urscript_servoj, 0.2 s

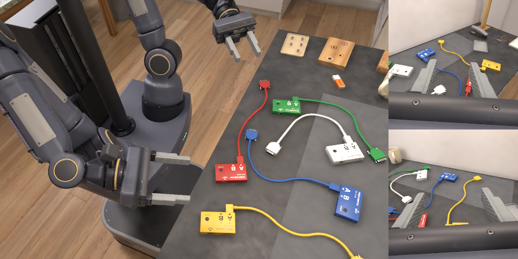R joints 37 -36 0 146 79 50 59, 336 -228 234, 89 38 -24, 40 -92 3, 81. L joints 14 -23 -3 133 66 55 69, 353 156 269, 63 -74 -25, -76 -65 -2, 47. Torso joints 399. Camera 505 -470 767, -29 54 -79, 92 39 -8
servoj([0.6472, -0.6257, 0.0045, 2.5461, 1.3846, 0.8774, 1.0291]) # right
rq_move(67) # right
servoj([0.2492, -0.4021, -0.0533, 2.3187, 1.1580, 0.9643, 1.2050]) # left
rq_move(146) # left
set_torso([0.399])

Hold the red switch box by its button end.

servoj([0.6789, -0.7167, 0.2173, 2.5971, 1.3135, 0.7422, 1.2419]) # right
servoj([0.2258, -0.2977, 0.0763, 2.3125, 1.0708, 0.8397, 1.2479]) # left
rq_move(175) # left
